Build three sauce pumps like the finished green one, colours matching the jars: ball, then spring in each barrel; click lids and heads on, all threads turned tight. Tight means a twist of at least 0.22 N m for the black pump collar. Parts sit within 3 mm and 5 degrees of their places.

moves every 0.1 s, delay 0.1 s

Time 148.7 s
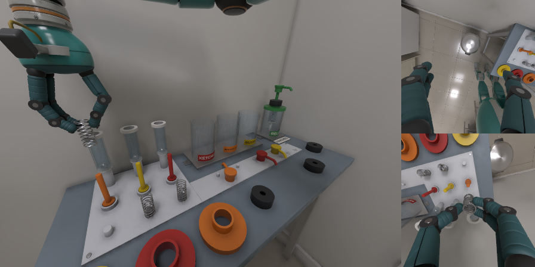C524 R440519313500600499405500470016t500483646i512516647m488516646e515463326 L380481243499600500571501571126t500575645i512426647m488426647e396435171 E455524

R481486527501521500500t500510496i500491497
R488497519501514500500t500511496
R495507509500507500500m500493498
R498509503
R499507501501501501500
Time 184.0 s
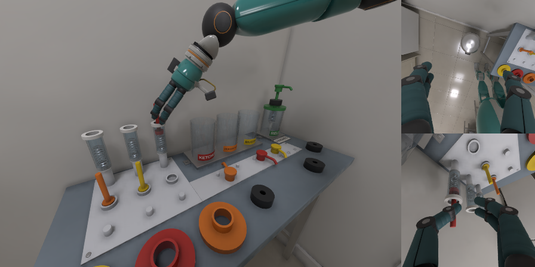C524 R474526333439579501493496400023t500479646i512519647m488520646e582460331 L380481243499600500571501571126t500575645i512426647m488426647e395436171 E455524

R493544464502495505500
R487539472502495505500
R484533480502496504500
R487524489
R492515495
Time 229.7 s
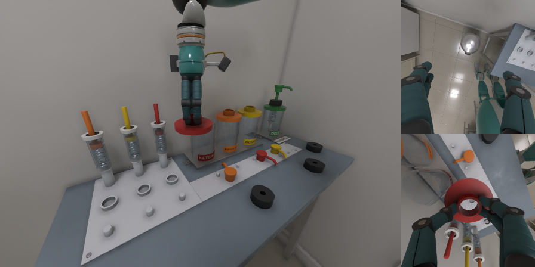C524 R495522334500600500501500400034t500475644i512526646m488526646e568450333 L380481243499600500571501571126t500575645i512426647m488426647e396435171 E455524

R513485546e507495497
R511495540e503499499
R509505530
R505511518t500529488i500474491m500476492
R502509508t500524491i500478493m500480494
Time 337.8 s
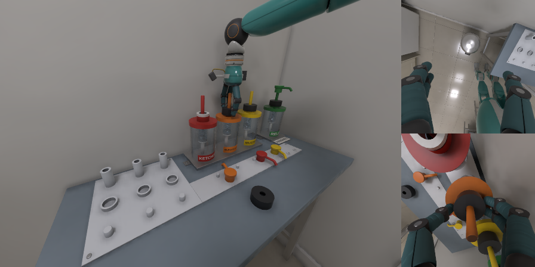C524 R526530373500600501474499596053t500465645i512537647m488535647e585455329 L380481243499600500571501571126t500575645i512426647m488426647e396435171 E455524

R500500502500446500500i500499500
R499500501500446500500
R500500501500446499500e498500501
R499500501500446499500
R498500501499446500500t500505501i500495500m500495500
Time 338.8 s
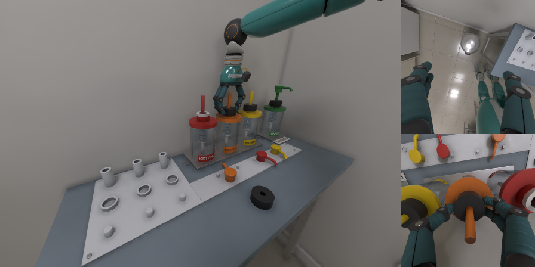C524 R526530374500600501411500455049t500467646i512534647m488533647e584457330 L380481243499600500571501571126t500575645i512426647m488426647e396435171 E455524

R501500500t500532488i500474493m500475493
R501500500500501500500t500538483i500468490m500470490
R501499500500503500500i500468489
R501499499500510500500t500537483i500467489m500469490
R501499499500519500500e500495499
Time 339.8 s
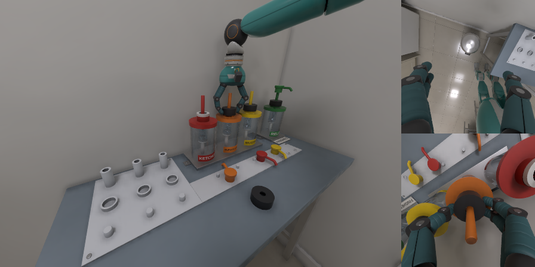C524 R526530374500600501400500492044t500470645i512533647m488531646e584456329 L380481243499600500571501571126t500575645i512426647m488426647e396435171 E455524

hold
hold
hold
hold
R500500499500504500500
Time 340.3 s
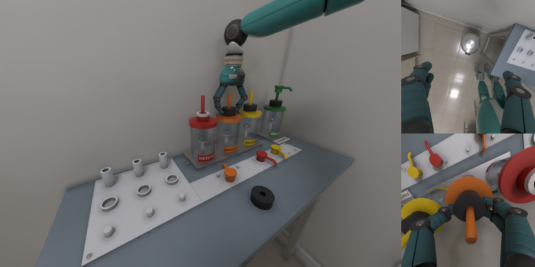C524 R526530374500600501402500481044t500470645i512533647m488530646e584456329 L380481243499600500571501571126t500575645i512426647m488426647e396435171 E455524

R501500499500508500500t500536484i500468489m500471490
R501500499500507500500
hold
hold
Rt500528490i500475493m500477494
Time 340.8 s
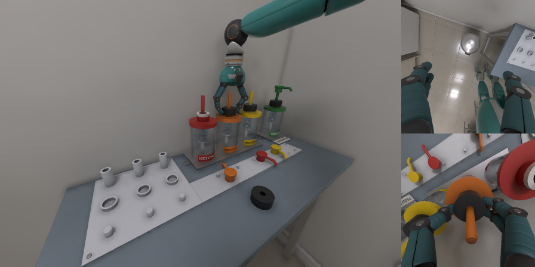C524 R526530374500600501401500488044t500470645i512533647m488530646e584456329 L380481243499600500571501571126t500575645i512426647m488426647e396435171 E455524

R500499499t500510498i500491499m500492499
Rt500499500i500501500m500501500
Rt500498500i500502500m500502500
Rt500497500i500503500m500503500
Rt500497500i500503500m500503500
R500500500t500495500i500504500m500504500
Ri500501500
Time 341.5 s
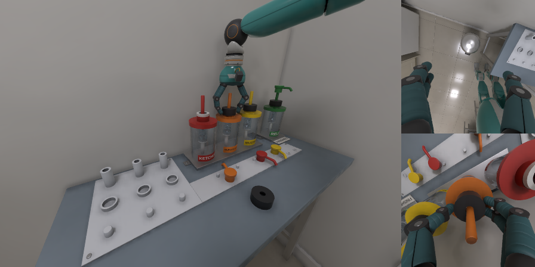C524 R526530374500600500401500489052t500466645i512536647m488534647e584456329 L380481243499600500571501571126t500575645i512426647m488426647e396435171 E455524

hold
hold
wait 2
R500499500
R500498500
R500497500
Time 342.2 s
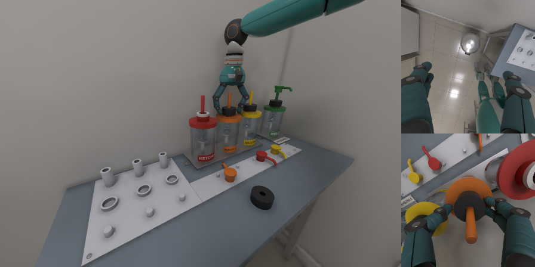C524 R526530374500600501401500489058t500463645i512538647m488537647e584456329 L380481243499600500571501571126t500575645i512426647m488426647e396435171 E455524

R500493500
R500489499500499500500
R501487494500496500500
R503489487499491500500
R505495474499484499500
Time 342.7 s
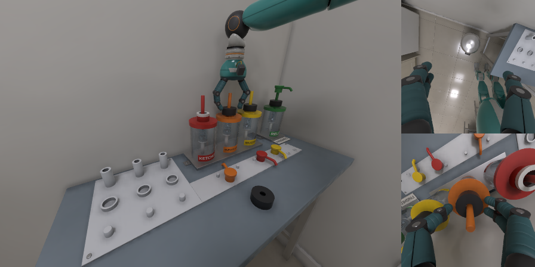C524 R526525372500600501401500485058t500462645i512537647m488537647e586455329 L380481243499600500571501571126t500575645i512426647m488426647e396435171 E455524

R507502462500478500500t500496501i500503500m500503500
R509509455500474500500
R510515452500472500500t500497500
R509519452499471500500
R509521453499471500500
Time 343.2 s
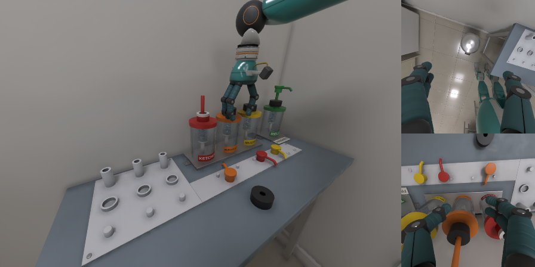C524 R531529351500600501417501444064t500459646i512540647m488540647e596451322 L380481243499600500571501571126t500575645i512426647m488426647e396435171 E455524

R509522454499471500500
R509523454499471500500
R508525456499471500500
R508528458500472500500
R507531460500472500500
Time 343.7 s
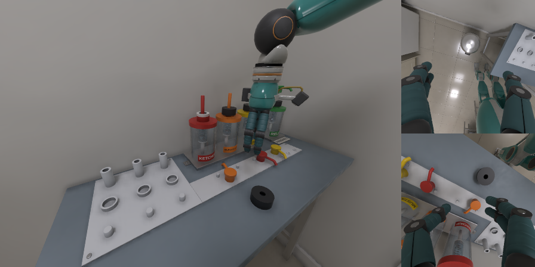C524 R535542327500600500458501409064t500459645i512540647m488540647e602450318 L380481243499600500571501571126t500575645i512426647m488426647e396435171 E455524

R506534464499472500500
R505532474499477500500
R503527484500483500500e490513510
R501519492500490500500
R500512497500496500500
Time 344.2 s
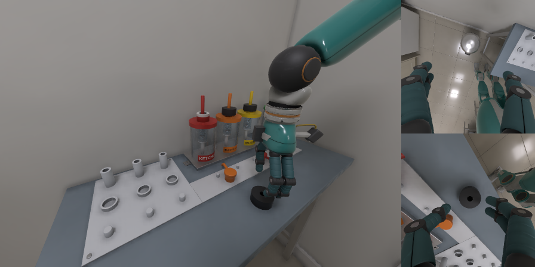C524 R538558312500600501499501400064t500459645i512540647m488540647e599456322 L380481243499600500571501571126t500575645i512426647m488426647e396436171 E455524

R501509499
R500506500
hold
R500502500
hold
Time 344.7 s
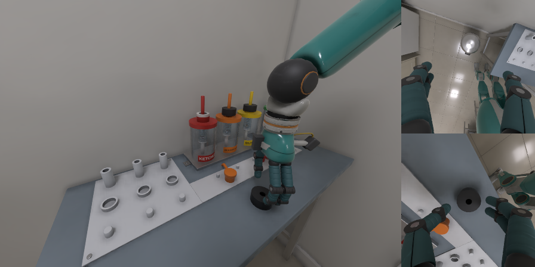C524 R538562312500600500501500400064t500459645i512540647m488540647e597459323 L380482243499600500571501571126t500575645i512426647m488426647e396436171 E455524

hold
hold
R500508500500499500500t500503500i500498500m500498500
R500515500t500511499i500492499m500492499
R500518500t500505500i500496500m500496500
R500517500t500513498i500489499m500489499
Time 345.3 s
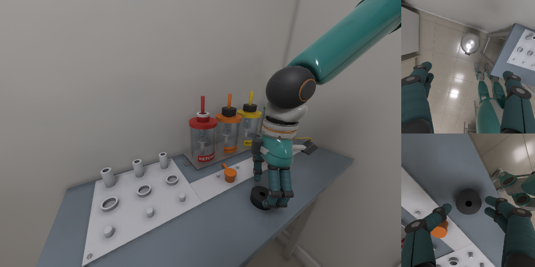C524 R538565312500600500501500400058t500462645i512538647m488537646e596461325 L380482243499600500571501571126t500575645i512426647m488426647e396436171 E455524

R500511500t500504500i500495500m500495500
Rt500499500i500499500m500500501
R500502500t500514497i500489498m500489498
R500502500t500529490i500478494m500478494
Rt500539483i500470490m500470490
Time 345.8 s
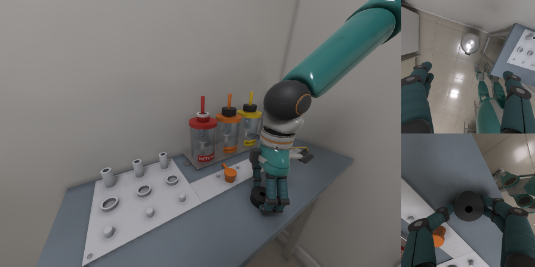C524 R538570312500600500501500400047t500468645i512532646m488532647e594464326 L380482243499600500571501571126t500575645i512426647m488426647e396436171 E455524

Rt500537484
R500500500
R500495500t500534485i500471491m500471491
R499489501t500533487i500472492m500472492
R496482504i500473492m500473492
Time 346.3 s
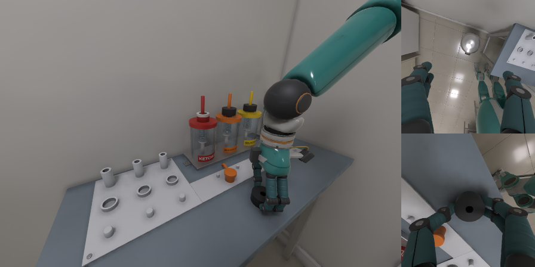C524 R538569312500600500501500400044t500470644i512532646m488532646e594464326 L380482243499600500571501571126t500575645i512426647m488426647e396436171 E455524

R492477508t500532487
R487468516
R483461522
R481458526
R479456527
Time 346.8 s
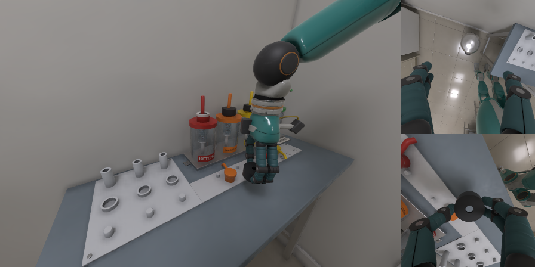C524 R532552319500600500501500400044t500470644i512532646m488532646e596457324 L380482243499600500571501571126t500575645i512426647m488426647e396436171 E455524

R479456528
R479457529
R478458529
R478458530
R478459530
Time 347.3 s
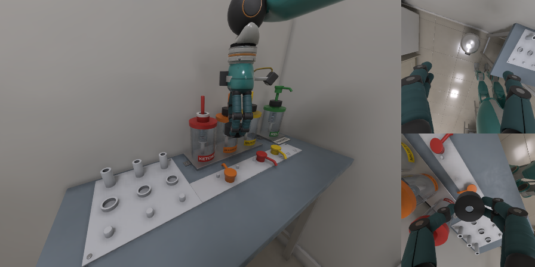C524 R520529334500600500501500400044t500470644i512532646m488532646e593452324 L380482243499600500571501571126t500575645i512426647m488426647e396436171 E455524

R478460530e479495509
R476461532e475495510
R475464533e471497511
R475473532e469500511
R477485529e469501510
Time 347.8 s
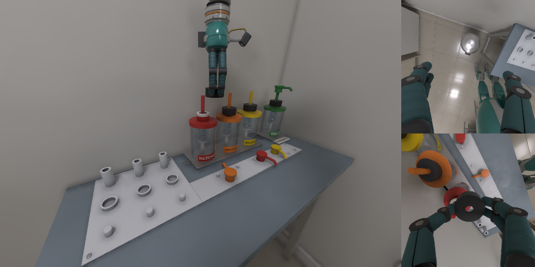C524 R508508351500600500502500400044t500470644i512532646m488532646e581450329 L380481243499600500571501571126t500575645i512426647m488426647e396435171 E455524

R482498521
R488507512
R495513505
R500515502
R501512500
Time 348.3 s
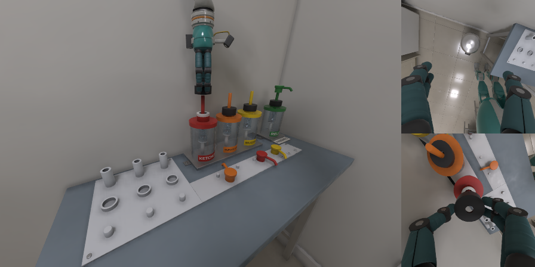C524 R501509359500600500501500400044t500470644i512532646m488532646e571451333 L380481243499600500571501571126t500575645i512426647m488426647e396435171 E455524

R500508500
R500504500
R500503500
Rt500531488i500474493
hold
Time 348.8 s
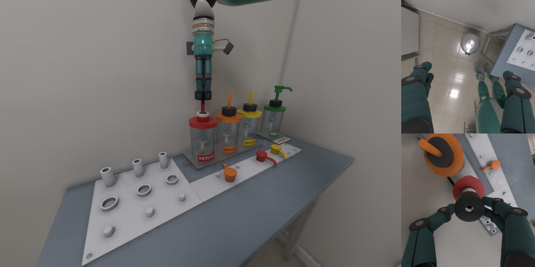C524 R501513359500600500501500400044t500470644i512532646m488532646e571453333 L380481243499600500571501571126t500575645i512426647m488426647e396435171 E455524

hold
R499501500499500499500
R498503500498500498500
R498505500498500498500
R499506500
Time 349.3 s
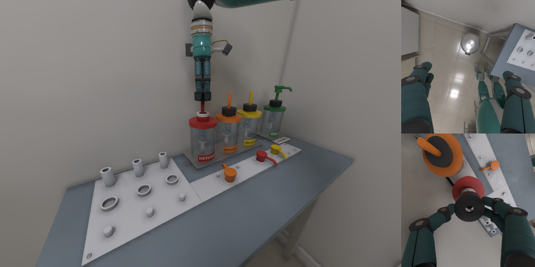C524 R500513359502600499501499400044t500470644i512532646m488532646e570453333 L380481243499600500571501571126t500575645i512426647m488426647e396435171 E455524

R501506501
R501505501
R500505500
R499506500
R500506500
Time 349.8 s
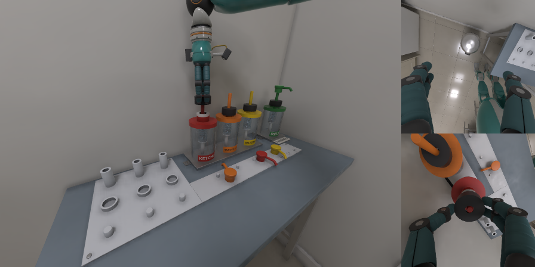C524 R500517359503600498501498400044t500470644i512532646m488532646e569454334 L380481243499600500571501571126t500575645i512426647m488426647e396435171 E455524

R500506500
R500506500
R500506500
R500505500
R500505500
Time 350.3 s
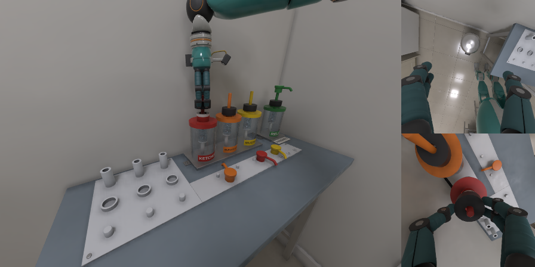C524 R500520359503600498501498400044t500470644i512532646m488532646e569456334 L380481243499600500571501571126t500575645i512426647m488426647e396435171 E455524

R500506501
R500506501
R500506500
R500506500
R500506500
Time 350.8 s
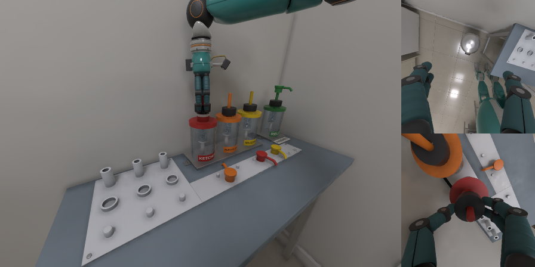C524 R500523359503600498501498400044t500470644i512532646m488532646e569457334 L380481243499600500571501571126t500575645i512426647m488426647e396435171 E455524

R500505500
R500505500
R500506500
R501508500
R500500500
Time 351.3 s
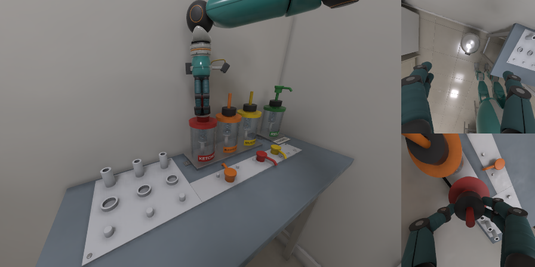C524 R500525360503600498501498400044t500470644i512532646m488532646e568458334 L380481243499600500571501571126t500575645i512426647m488426647e396435171 E455524

hold
R500495500
hold
L500500500
hold
R500499500
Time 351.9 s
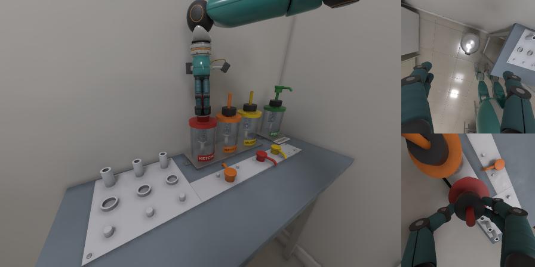C524 R500525360503600498501498400044t500470644i512532646m488532646e569458334 L380481243499600500571501571126t500575645i512426647m488426647e396435171 E455524

R500497500
R500495500
R501495500500500501500
R502497499500500504500
R502500499500500505500
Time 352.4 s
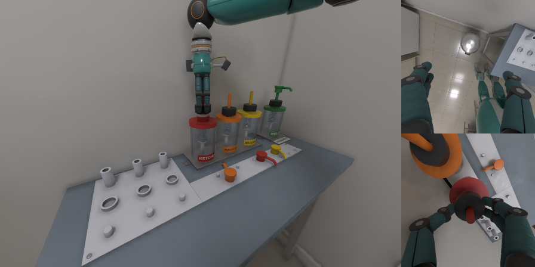C524 R501523359501600498501498400044t500470644i512532646m488532646e569457334 L380481243499600500571501571126t500575645i512426647m488426647e396435171 E455524

R502503499
R501505500
R500506500
R500507500
R500508500
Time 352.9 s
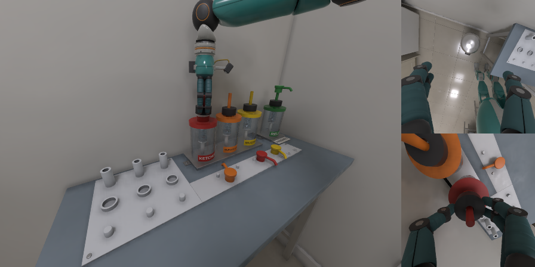C524 R501524359498600498501498400044t500470644i512532646m488532646e572458334 L380481243499600500571501571126t500575645i512426647m488426647e396435171 E455524

R500500500
hold
hold
hold
hold
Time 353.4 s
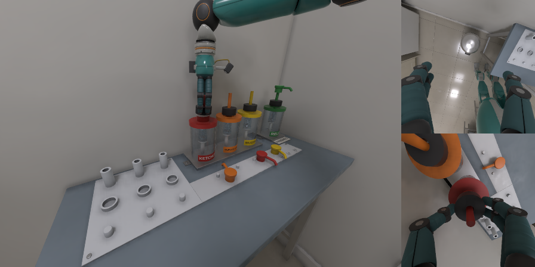C524 R501524359498600498501498400044t500471644i512532647m488532646e572458334 L380481243499600500571501571126t500575645i512426647m488426647e396435171 E455524

hold
hold
Rt500530489m500474492
R499501500
R499502500
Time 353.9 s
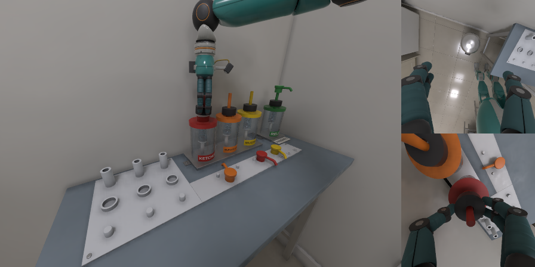C524 R501524359498600498501498400044t500471644i512532647m488532646e572458334 L380481243499600500571501571126t500575645i512426647m488426647e396435171 E455524

hold
R500503500
R500502500
R500501500
R500500500
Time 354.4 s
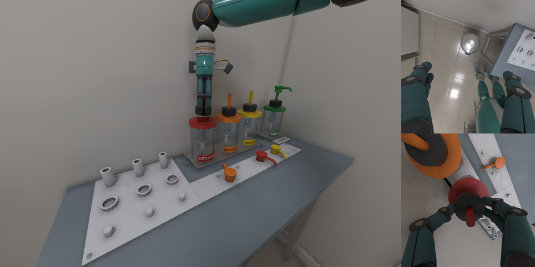C524 R501524359498600498501499400044t500471644i512532647m488532646e572458334 L380481243499600500571501571126t500575645i512426647m488426647e396435171 E455524

hold
R499499499
R499500499
R499501500
R500502501
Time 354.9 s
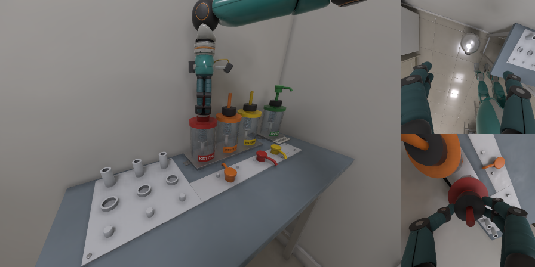C524 R501524359498600498501498400044t500470644i512532647m488532646e572458334 L380481243499600500571501571126t500575645i512426647m488426647e396435171 E455524

hold
R500502500
R500503500
R500502500t500529489i500474492
R500501501
